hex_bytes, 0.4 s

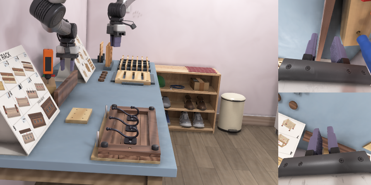R -109 233 1849, 0 100 0, 64 0 -77, 15. L -317 331 1646, 0 100 0, -100 0 1, 32. Base. Camera 462, 2 25 97, 100 -6 0

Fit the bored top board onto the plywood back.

800800800800800800D628037FB881800800800A94800800800
